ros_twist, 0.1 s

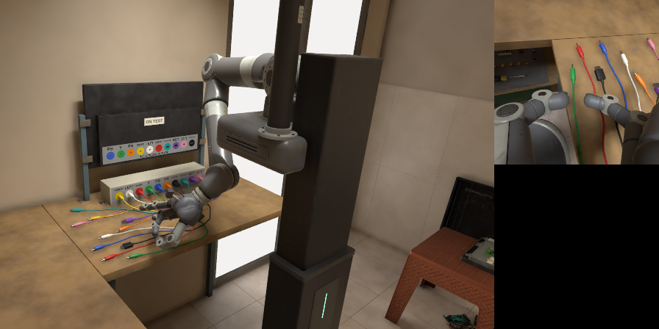R 294 266 57, 30 65 -69, 95 -27 15, 21, tips 0 -23 158, 30 125 157, 0 21 160, -30 123 158. Base. Camera -623 775 675, 69 -65 -33, -66 -74 8

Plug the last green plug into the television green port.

twist: {linear: {x: 0.000, y: 0.000, z: 0.000}, angular: {x: 0.00, y: 0.00, z: 0.00}}
gripper: {position: 0.021}
thumb: {thumb_x: 0.000, thumb_y: 0.000, thumb_z: 0.000}
index: {index_x: 0.000, index_y: 0.000, index_z: 0.000}
middle: {middle_x: 0.000, middle_y: 0.000, middle_z: 0.000}
ring: {ring_x: 0.000, ring_y: 0.000, ring_z: 0.000}
cmd_vel: {linear: {x: 0.000, y: 0.000}, angular: {z: 0.00}}
